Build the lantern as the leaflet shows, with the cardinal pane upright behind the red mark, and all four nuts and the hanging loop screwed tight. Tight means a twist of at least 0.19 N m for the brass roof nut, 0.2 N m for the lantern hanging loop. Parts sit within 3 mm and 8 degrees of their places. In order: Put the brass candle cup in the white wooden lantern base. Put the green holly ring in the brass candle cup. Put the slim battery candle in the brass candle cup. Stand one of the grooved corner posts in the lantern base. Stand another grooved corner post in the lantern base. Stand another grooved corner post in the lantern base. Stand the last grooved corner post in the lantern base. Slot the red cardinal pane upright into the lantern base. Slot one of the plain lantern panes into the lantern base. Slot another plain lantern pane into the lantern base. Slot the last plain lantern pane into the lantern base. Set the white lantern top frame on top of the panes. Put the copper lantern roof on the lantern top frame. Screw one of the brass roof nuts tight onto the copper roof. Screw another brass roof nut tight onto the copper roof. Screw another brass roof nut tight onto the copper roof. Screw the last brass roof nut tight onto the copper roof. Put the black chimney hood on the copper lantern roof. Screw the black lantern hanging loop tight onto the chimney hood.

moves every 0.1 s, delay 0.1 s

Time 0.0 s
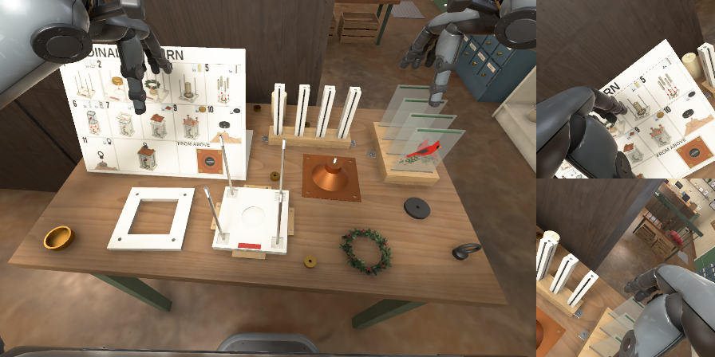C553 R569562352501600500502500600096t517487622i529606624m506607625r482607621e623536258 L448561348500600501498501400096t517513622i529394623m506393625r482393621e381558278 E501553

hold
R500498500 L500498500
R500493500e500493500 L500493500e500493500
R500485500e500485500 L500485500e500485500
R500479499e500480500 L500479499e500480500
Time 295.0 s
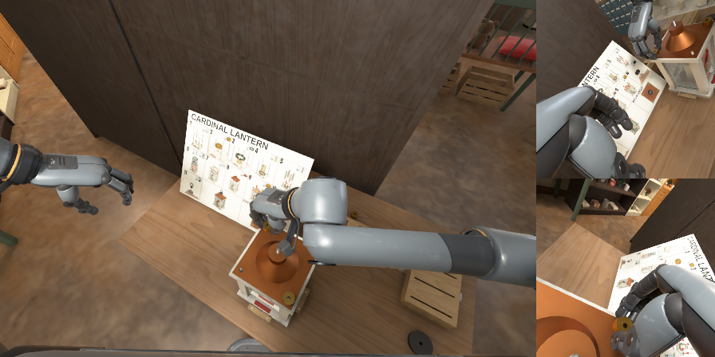C553 R500635318500600499449501586016t517529623i525561624m506562624r487542557e599595274 L418608317499600500412499452044t517484623i526423625m506423625r487460566e375530230 E501553

R500501501501554499500
R500501501501549499500
R500501501500541499500e455524499
R500501500500527498500
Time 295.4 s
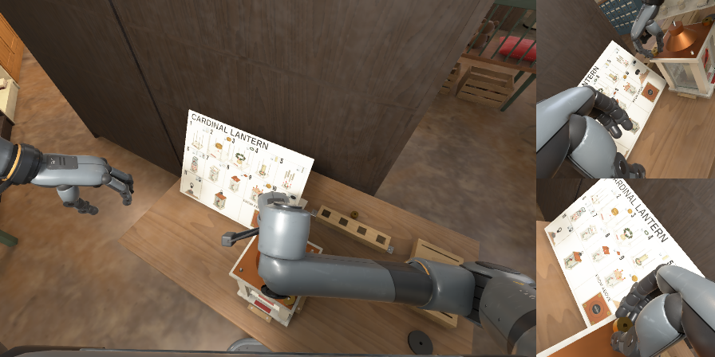C553 R500635318499600500511500599016t516529623i525560624m506562624r487542556e581610272 L418608317499600500412499452044t517484623i526423625m506423625r487460566e375530230 E501553

R500500500500512498500
hold
hold
hold
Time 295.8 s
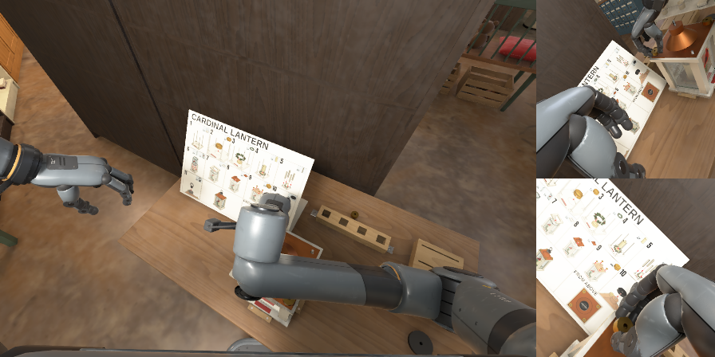C553 R500635318500600500528500596016t516529623i525560624m506562624r487542556e577612272 L418608317499600500412499452044t517484623i526423625m506423625r487460566e375530230 E501553

hold
R501501500
hold
hold
R501500500500498500500t502510498i500496499m500495498r500501500
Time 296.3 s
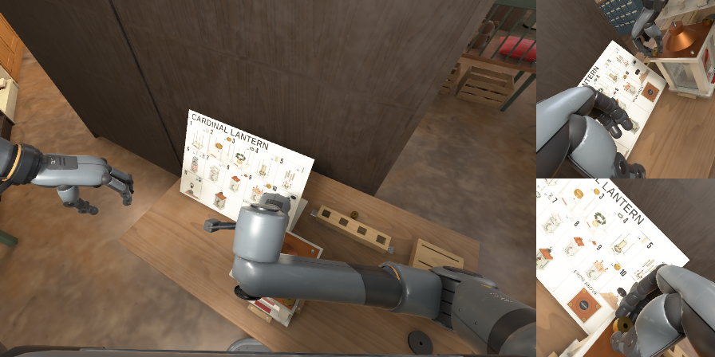C553 R500635318500600500528500596016t516529623i525560624m506562624r487542556e577612272 L418608317499600500412499452044t517484623i526423625m506423625r487460566e375530230 E501553

R501498500500493500500t501503500i500499500m500498500r500501500
R501495500500480500500t500499500i500501500m500501500r500499500
R501493500500466500500t499499500i500501500m500501500r500499500
R501493499500457500500t499499499i500502499m500502499e545471505
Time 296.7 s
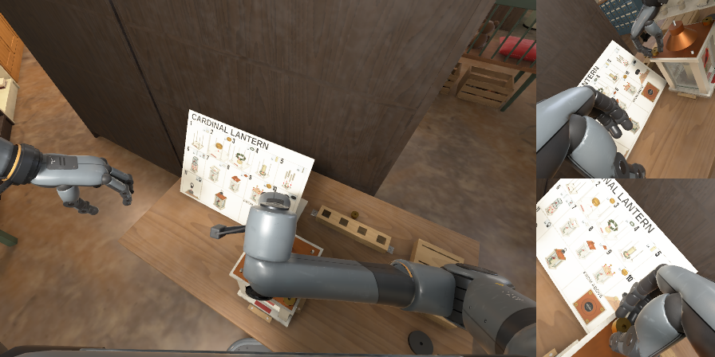C553 R500634318501600500499500600019t517527624i525562624m506563625r487542556e585607272 L418608317499600500412500452044t517484623i526423625m506423625r487460566e375530230 E501553

R501496499500451501500t499499500i500502500m500503500e547463505
R501498500499449501500t500496500i501507500m500507500r500500502
R500498500499449501500t500497500r500499505
R500499500500449501500r500499505
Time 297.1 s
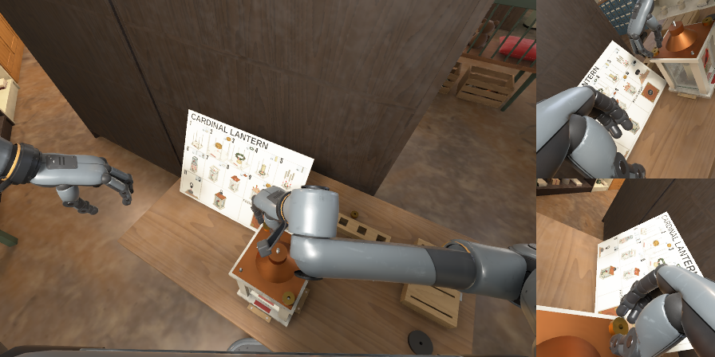C553 R500633318502600499432501573028t516524623i525568624m506569625r487541558e602591275 L418608317499600500412499452044t517484623i526423625m506423625r487460566e375530230 E501553

R500499499500449501500r500499506
R500499500499449501500r500499505
R501499501499451501500r500500505
R501499502499451501500r500500503
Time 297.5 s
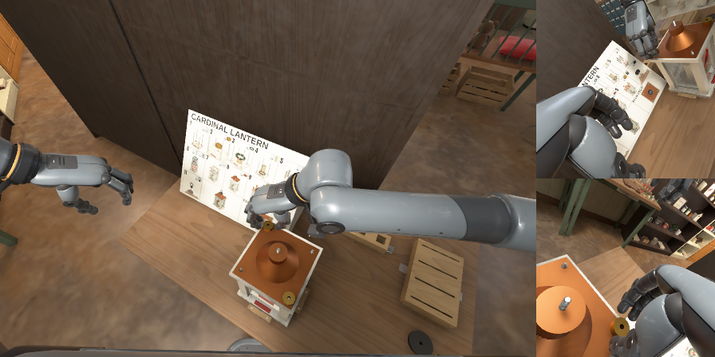C553 R500632318501600500400501506029t516524623i526569624m506570625r487540565e605572286 L418608317499600500412499452044t517484623i526423625m506423625r487460566e375530230 E501553

R500498501499449501500
R499497499499448501500
R499498499499448500500
R499499499499448500500
